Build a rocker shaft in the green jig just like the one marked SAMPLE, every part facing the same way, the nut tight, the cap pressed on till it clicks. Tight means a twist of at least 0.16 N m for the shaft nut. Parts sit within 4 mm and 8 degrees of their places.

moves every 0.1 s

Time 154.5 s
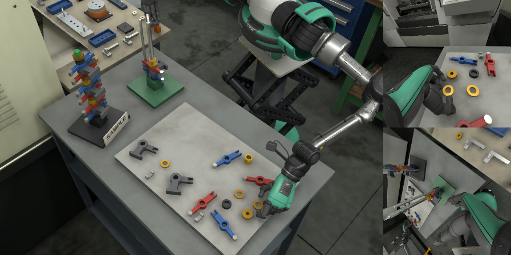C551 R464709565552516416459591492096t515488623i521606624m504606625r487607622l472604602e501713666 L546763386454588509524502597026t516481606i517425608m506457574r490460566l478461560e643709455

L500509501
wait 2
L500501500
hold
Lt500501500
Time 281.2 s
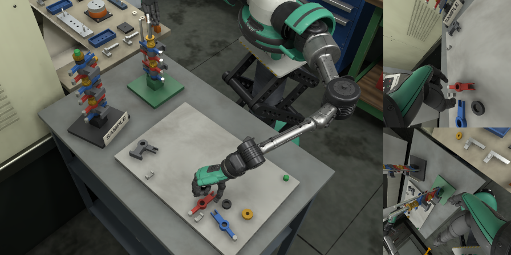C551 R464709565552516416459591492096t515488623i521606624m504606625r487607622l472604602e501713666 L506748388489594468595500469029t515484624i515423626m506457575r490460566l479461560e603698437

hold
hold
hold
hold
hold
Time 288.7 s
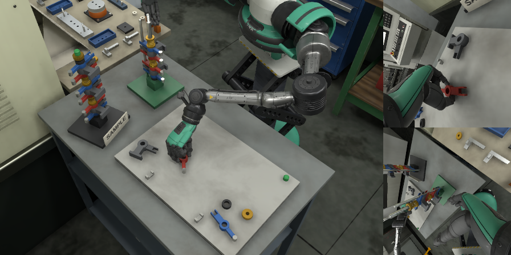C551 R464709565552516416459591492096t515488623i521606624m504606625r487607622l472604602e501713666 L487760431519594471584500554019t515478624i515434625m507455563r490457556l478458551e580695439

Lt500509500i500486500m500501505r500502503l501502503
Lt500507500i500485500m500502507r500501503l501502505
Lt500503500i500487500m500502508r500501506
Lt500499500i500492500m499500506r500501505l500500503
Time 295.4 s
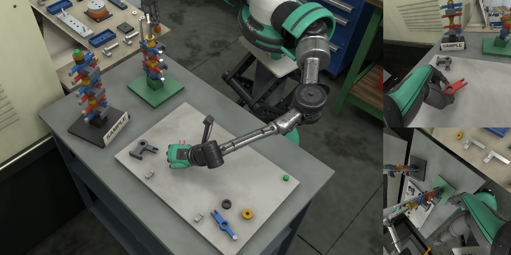C551 R464709565552516416459591492096t515488623i521606624m504606625r487607622l472604602e501713666 L487752430506588547599500488015t515475624i515434625m507457566r490459559l479459553e582705439

L498459519500494500500t501494499i501505499m500499500r500499499
L497458528500491500500t501492498i501507498m500499499l500500499e522480496
L496457534500489500500t501491498i501508498m500499498r499499498
L496457536501489500500t501490498i501509498r499499498l500499498
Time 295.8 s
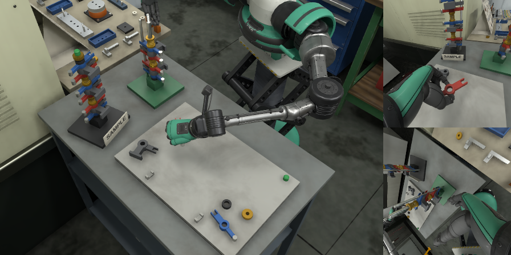C551 R464709565552516416459591492096t515488623i521606624m504606625r487607622l472604602e501713666 L485735442499588547600500501015t515474624i515434625m507455564r490458558l478459552e591698437

L496457537501489500500t501489497i501511497m500500498
L496457536500489500500
L496457536500488500500t501488497i502513496r500499499
L496457536501488500500i502513497
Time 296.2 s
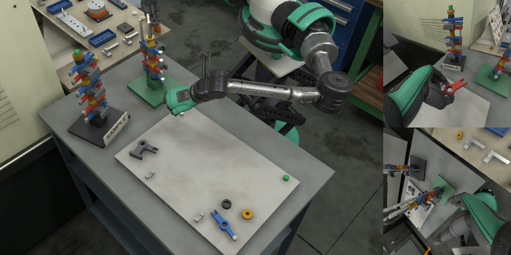C551 R464709565552516416459591492096t515488623i521606624m504606625r487607622l472604602e501713666 L483717457491588546598500518014t515474624i515434625m507456563r490457556l478458551e595692437

L496458536501489500500m500499500e497480502
L496458536501489500500e494478504
L496457537500489500500e490476505
L496458537500489499500
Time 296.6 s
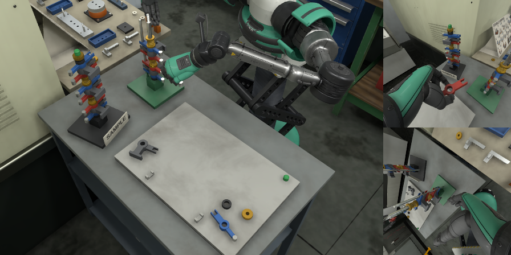C551 R464709565552516416459591492096t515488623i521606624m504606625r487607622l472604602e501713666 L482700472484588544594500533015t515474624i515434625m507455563r490457556l478458551e593683439

L495457537500489500500
L495457536501488500500
L494459537500489500500
L491463538500490500500
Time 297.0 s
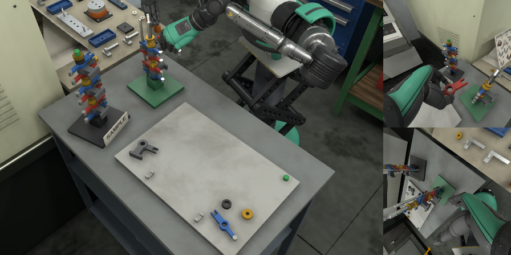C551 R464709565552516416459591492096t515488623i521606624m504606625r487607622l472604602e501713666 L479682487477588541588500548015t515474624i515435625m507455563r490457556l478458551e585672443

L486470540500492500500e472470520
L480478540500493500500e470472523
L475487539500495500500e468477524
L472496536e467484524
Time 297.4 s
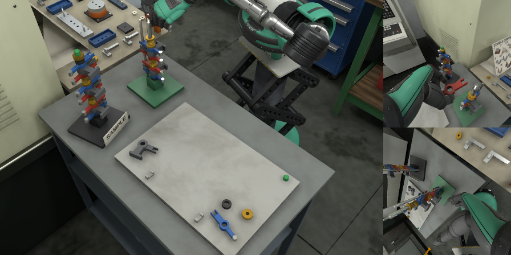C551 R464709565552516416459591492096t515488623i521606624m504606625r487607622l472604602e501713666 L470675504474588539583499556015t515474624i515435625m507455563r490457556l478458551e573661452

L473500531
L477503525
L484502517
L493501508
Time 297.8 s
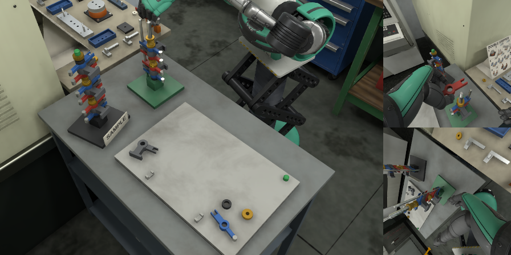C551 R464709565552516416459591492096t515488623i521606624m504606625r487607622l472604602e501713666 L461676513474588539583499556014t515474624i515435625m507455563r490457556l478458551e562658459

hold
hold
hold
L500499500
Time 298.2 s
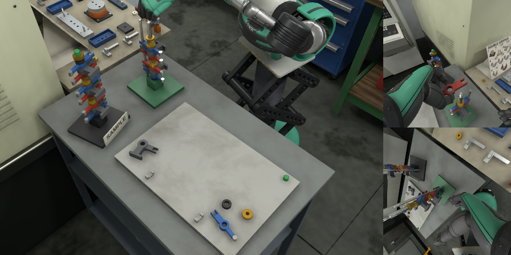C551 R464709565552516416459591492096t515488623i521606624m504606625r487607622l472604602e501713666 L461676513474588539583500556014t515474624i515435625m507455563r490457556l478458551e562658460

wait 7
L501499500
hold
hold
hold
L499500508500499501500t500489498
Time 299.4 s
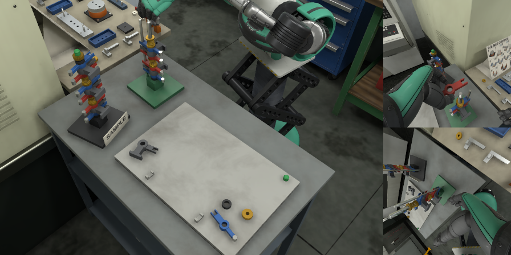C551 R464709565552516416459591492096t515488623i521606624m504606625r487607622l472604602e501713666 L461675513474588539583500556015t515474624i515435625m507455563r490457556l478458551e562658460

L498501516i502512497
L498502520t500490498i502511497
L498502518500500501500
L499505511i501510497e498497504
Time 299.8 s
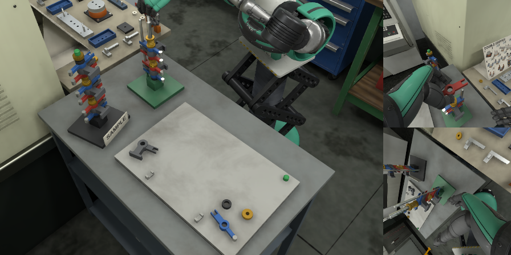C551 R464709565552516416459591492096t515488623i521606624m504606625r487607622l472604602e501713666 L460676521472588539582501557015t514475624i515435625m507455563r490457556l478458551e559657463

L500509504500500501500e501499500
L501513499t501490498
L500515499
L500517499
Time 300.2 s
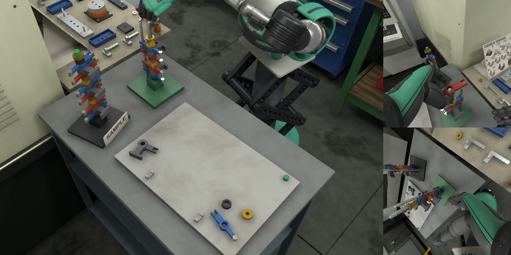C551 R464709565552516416459591492096t515488623i521606624m504606625r487607622l472604602e501713666 L460682521472588539582502557015t514475624i515435625m507455563r490457556l478458551e559658462

L500517499
L501516498
L501513498t501493499i501506499
Lt501496499i501504499m500501501r500501501l500501501
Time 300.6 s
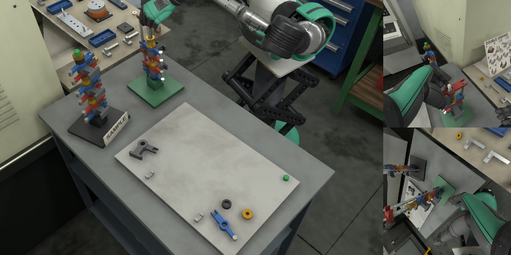C551 R464709565552516416459591492096t515488623i521606624m504606625r487607622l472604602e501713666 L460688520472588539582502557015t514475624i515435625m507455563r490457556l478458551e559660460

L500502499m500501503r500501502l501501502
Lr500501503
Lm500500503r500501502l501501502
hold
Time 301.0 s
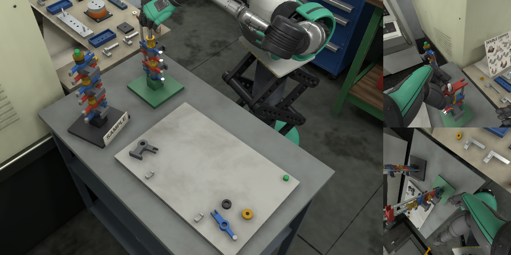C551 R464709565552516416459591492096t515488623i521606624m504606625r487607622l472604602e501713666 L460689520472588539582501557015t515475624i515434625m507456566r490458559l479459553e559661460

hold
hold
L501501500500498500500
L501505500500496500500
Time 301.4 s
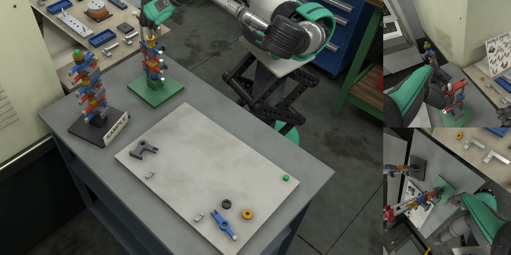C551 R464709565552516416459591492096t515488623i521606624m504606625r487607622l472604602e501713666 L460689520471588539581502558015t515475624i515434625m507456567r490459559l479460554e559661460

L501513501e500499501
L500520501500500500500e499504498
L500523501e498506497
L500522500500501500500
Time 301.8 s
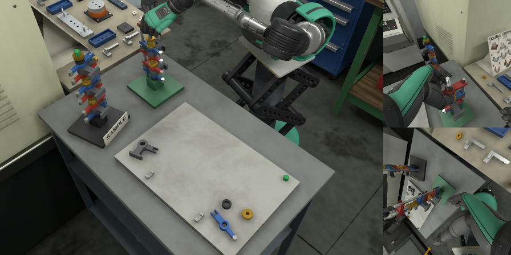C551 R464709565552516416459591492096t515488623i521606624m504606625r487607622l472604602e501713666 L460697520471588538581501559015t515475624i515434625m507456567r490459559l479460554e559662459

L500518501
L500513501
hold
L501501500
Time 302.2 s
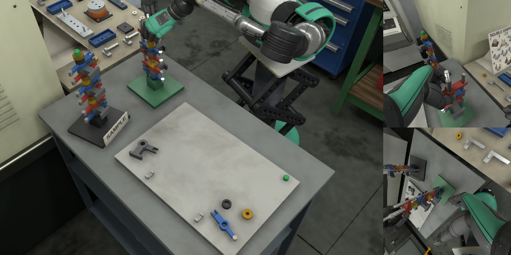C551 R464709565552516416459591492096t515488623i521606624m504606625r487607622l472604602e501713666 L460702521471588538581502558015t515475624i515434625m507456567r490459559l479460554e558664459

hold
hold
hold
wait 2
L500500500t500498500i500502500
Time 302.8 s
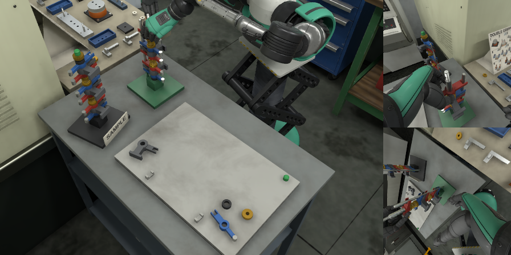C551 R464709565552516416459591492096t515488623i521606624m504606625r487607622l472604602e501713666 L460702521471588538581502559015t515475624i515434625m507456567r490459559l479460554e558664458

Lt501500500i500501500
Lt500501500i500499500
Lt500502500i500498500
Lt500502500i500498500
Lt500503500i500497500
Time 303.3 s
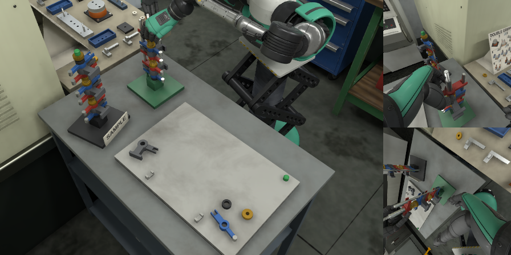C551 R464709565552516416459591492096t515488623i521606624m504606625r487607622l472604602e501713666 L460702521471588538581502558019t515477624i515431626m507456567r490459559l479460554e558664458

Lt500506500i500492500m500500502r500500502l500500502
Lt500505500m500502504r500500503l500501504
Lm500501505r500500503
Lm500500505
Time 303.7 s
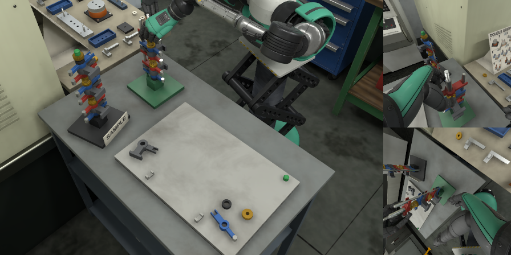C551 R464709565552516416459591492096t515488623i521606624m504606625r487607622l472604602e501713666 L460702521471588538581502558027t515482624i515424626m507457572r490459562l478461557e558664458

Lr500500502l500500502
Lr500500502
hold
Lr500501501
Lr500501501
hold
L502494497r500500501
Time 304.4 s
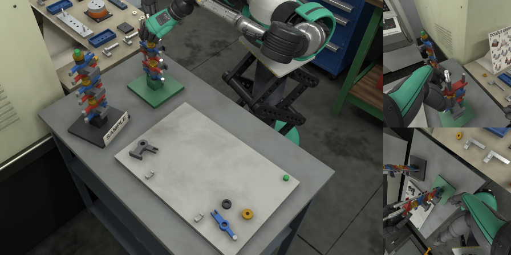C551 R464709565552516416459591492096t515488623i521606624m504606625r487607622l472604602e501713666 L460702521471588538581502558028t515483624i515424626m507456574r490460565l478461559e558664458

L505485493r500500501
L511479486
L518480478e524497487
L521487468499502500500e529502482
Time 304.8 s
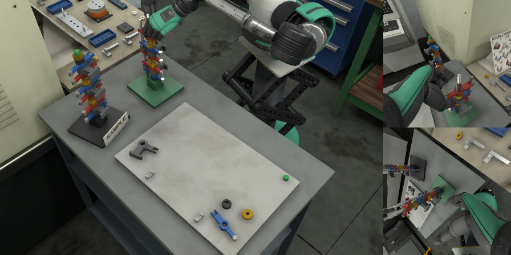C551 R464709565552516416459591492096t515488623i521606624m504606625r487607622l472604602e501713666 L465694513470588538581502558028t515483624i515424626m507456574r490460566l478461559e564663455

L519497461497505499500e531509479
L511509458496508499500
L500523458494512498500
L491530459492515498500
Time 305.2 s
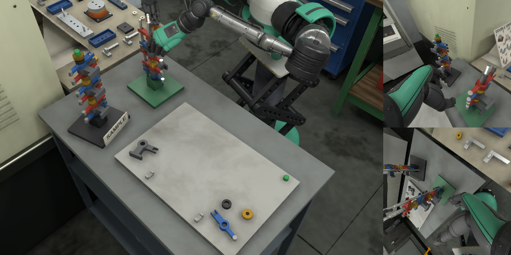C551 R464709565552516416459591492096t515488623i521606624m504606625r487607622l472604602e501713666 L469700496477591535589504546028t515483624i515424626m507456574r490460566l478461559e574669447

L488534460491516498500
L488534460491515498500
L489533460491515499500
L489533461491516499500e497517496
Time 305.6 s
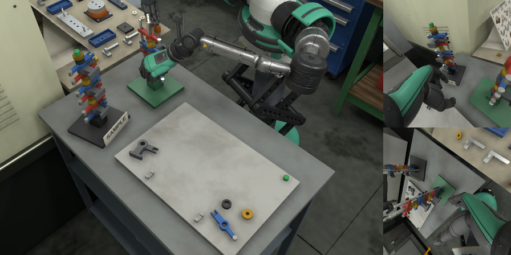C551 R464709565552516416459591492096t515488623i521606624m504606625r487607622l472604602e501713666 L464714479487595528597506525028t515483624i515424626m507456574r490460566l478461559e575678443

L488534461491516499500e494515498
L488533460490516499500
L489534460490516498500
L489533461491516499500
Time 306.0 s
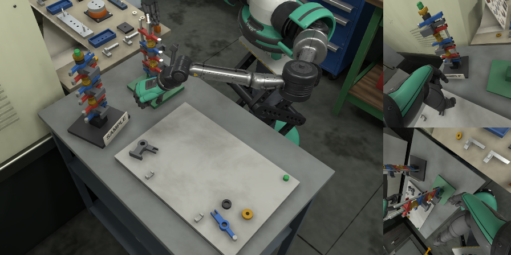C551 R464709565552516416459591492096t515488623i521606624m504606625r487607622l472604602e501713666 L459728462495598517600505501028t515483624i515424626m507456574r490460566l478461559e571685443

L489533461491515499500
L489533461491515499500
L489533461491516499500
L491530466492514499500
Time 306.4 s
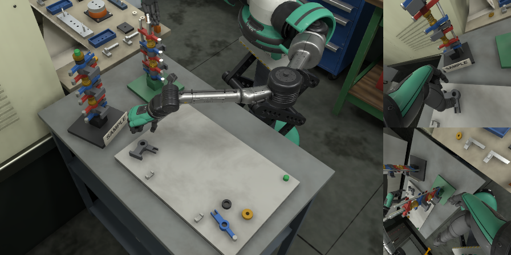C551 R464709565552516416459591492096t515488623i521606624m504606625r487607622l472604602e501713666 L455741447499600507598502481028t515483624i515424626m507456574r490460566l478461559e563694446

L493523473493511499500
L495514483495507500500
L498506492497503500500
hold
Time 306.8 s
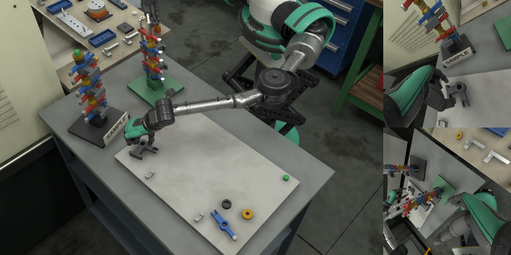C551 R464709565552516416459591492096t515488623i521606624m504606625r487607622l472604602e501713666 L453748439500600500595500470028t515483624i515424626m507456574r490460566l478461559e556698449

hold
hold
hold
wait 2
L496508501500499500500t500499500i500502500
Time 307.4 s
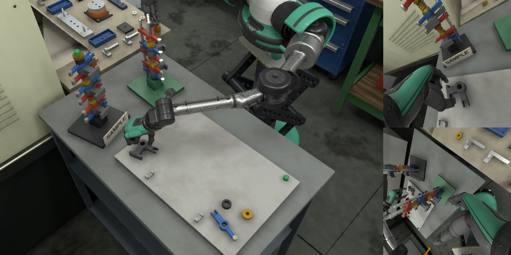C551 R464709565552516416459591492096t515488623i521606624m504606625r487607622l472604602e501713666 L453748439500600500595500470028t515483624i515424626m507456574r490460566l478461559e556698449

L492517502500498500500t500493499i500508499m500500499r500500499
L492522502t500498500i500503500m499500500r500501500
L495520501t500495499i500505499r500500499e495506504
L499518500t500501500i500498500m500500501r500500501
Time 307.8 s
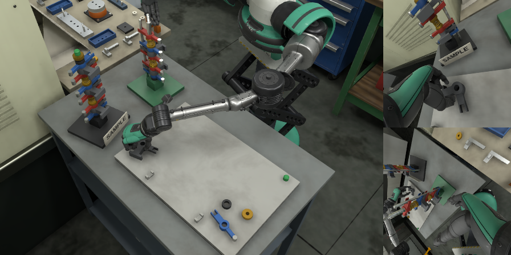C551 R464709565552516416459591492096t515488623i521606624m504606625r487607622l472604602e501713666 L450755440501600500596500472022t515479624i515429625m506456574r490460566l478461559e553702451

L500514500
L500508500t500502501
L500503501
hold
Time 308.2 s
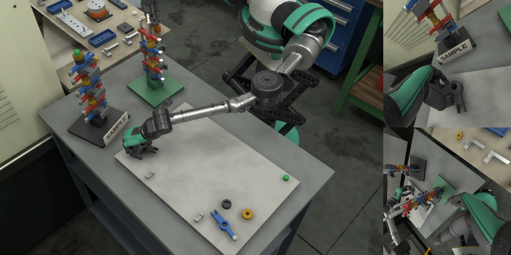C551 R464709565552516416459591492096t515488623i521606624m504606625r487607622l472604602e501713666 L450759440500600500596500472023t515480624i515427625m506456574r490460567l478461559e553703452

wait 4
L500499500500499500500t501494500i500504500
hold
Lt501494500i500504500
Lt500495500i499504500
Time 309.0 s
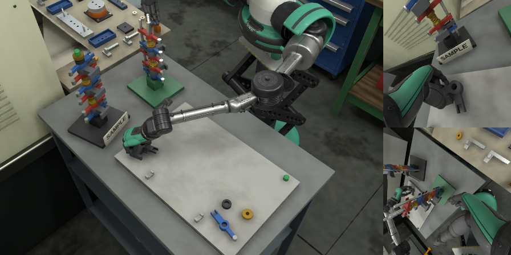C551 R464709565552516416459591492096t515488623i521606624m504606625r487607622l472604602e501713666 L450759440500600500596500472017t515475624i515430625m507456574r490460567l478461559e553703452

Lt500496500i499504500
Lt500496500i500504500
Lt501500500i500505500
L500500500i500505500
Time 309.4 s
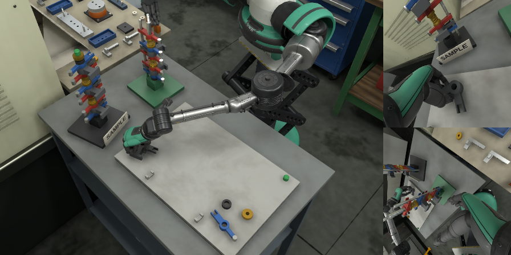C551 R464709565552516416459591492096t515488623i521606624m504606625r487607622l472604602e501713666 L450759440500600500596500472011t515472625i515435625m507456574r490460567l478461559e553703452

Lt500501500i500505500
Lt500495499r500500499
Lt501487497i501509497m500500497r500500497l501500498
L501500500t502482495i503514495
Lm500500497r500500497l501499497
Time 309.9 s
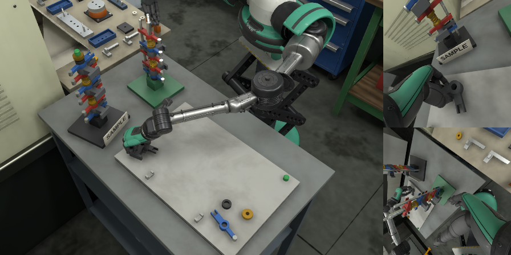C551 R464709565552516416459591492096t515488623i521606624m504606625r487607622l472604602e501713666 L450759440500600500596500472009t515471624i515438625m507456572r490460564l479461558e553703452

Lt502483495i502516495m500500497r500500497
Lt502483495i502516494m500500497r500500497l501500498
Lt502482495m500500497r500500497l500500498
Li503517494m500500497r500500497l500500498
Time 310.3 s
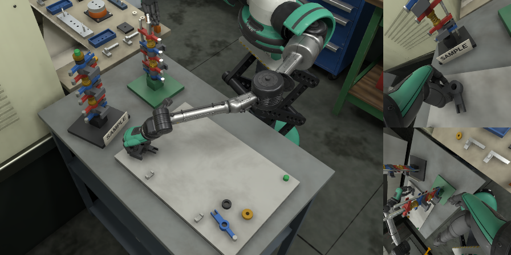C551 R464709565552516416459591492096t515488623i521606624m504606625r487607622l472604602e501713666 L450759440500600500596500472008t514470624i516438625m507456569r490460561l479460555e553703451

Lt503481494m500500497l500500498
Lm500500497r500499497l500499498
Li503518493m500500497l500499498
Lt503480494m500500497
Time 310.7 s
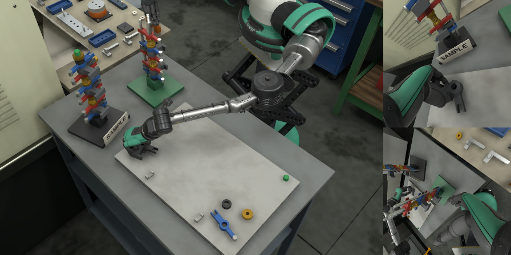C551 R464709565552516416459591492096t515488623i521606624m504606625r487607622l472604602e501713666 L450759440500600500596500472008t515470624i516438625m507456565r490459558l479459552e553703451

Li503519493m500499498r500499499l500499499
L500493500t503479493
L501481501
L506474504500494500500t503478493i503521492r499499499
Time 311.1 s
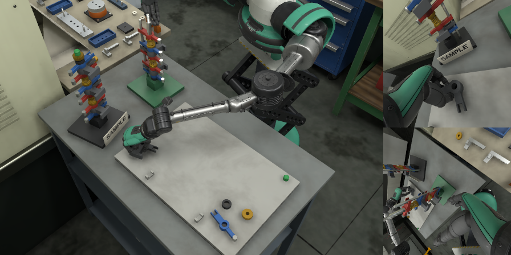C551 R464709564552516416459591492096t515488623i521606624m504606625r487607622l472604602e501713666 L450757440501600500596499473008t515470624i516438625m507455563r490458557l478458551e553702451

L517478512500485500500
L526487518500479500500r499499499e538474479
L532492523500475500500e537472483
L535496526501471500500e534478487
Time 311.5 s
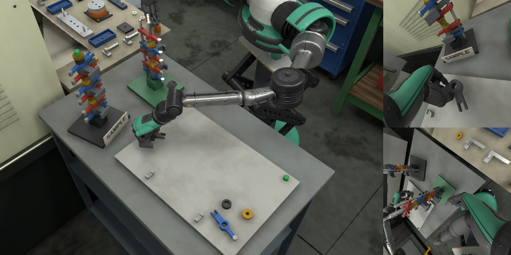C551 R464709564552516416459591492096t515488623i521606624m504606625r487607622l472604602e501712666 L459751446500600499600500499008t516470625i515438625m507455563r489458556l478458551e567692444

L538500529501468499500e529489490
L540500531501465499500e522495493
L540498531500464499500
L540500530500464499500
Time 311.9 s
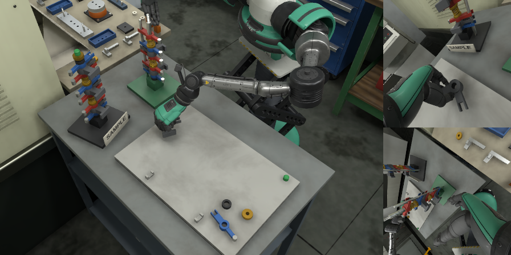C551 R464709565552516416459591492096t515488623i521606624m504606625r487607622l472604602e501713666 L476751458500600501589500546008t516470625i515438625m507455563r489457556l478458551e578689440

L532504523500471500500t501479493
L518515513500484499500
L507520505500494498500
L501517501
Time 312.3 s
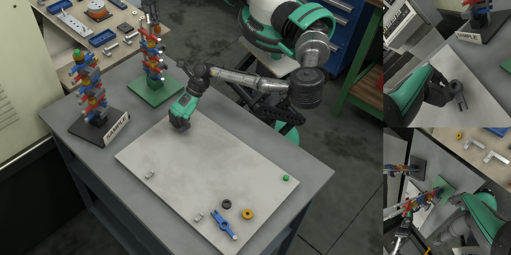C551 R464709565552516416459591492096t515488623i521606624m504606625r487607622l472604602e501713666 L485756464500600500573500568008t516470625i515438625m507455563r489457556l478458551e577690440

L500510500e497500501
hold
L501499501
Lt500479493
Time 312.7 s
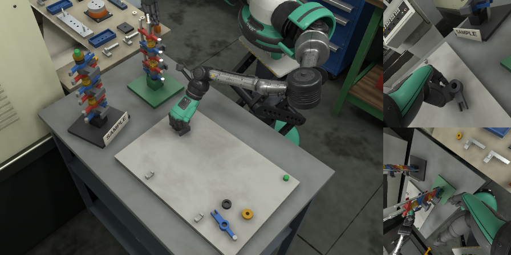C551 R464709565552516416459591492096t515488623i521606624m504606625r487607622l472604602e501712666 L485759464500600501573499568008t516470625i515438625m507455563r489457556l478458551e576690440

hold
L500499500t500488496i502512496
Lt500499500i500501500
Lt501501500i500499500
Lt501501500i500499500
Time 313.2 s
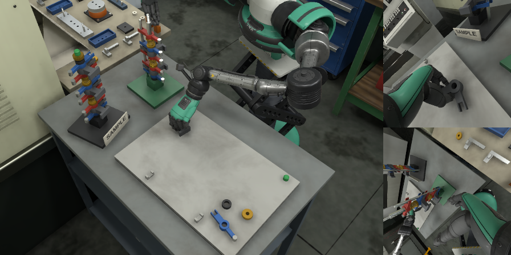C551 R464709565552516416459591492096t515488623i521606624m504606625r487607622l472604602e501713666 L485759465500600501573499568011t516472625i515436626m507455563r489457556l478458551e576690440

L500500500t500502500i500498500
Lt500502500i500498500
Lt500507500i500493500m500500502r500502502l500501501
Lt499511500i500488500m500502506r500502506l501502505
Lt499515500i500484500m500500506r500500505l500501504
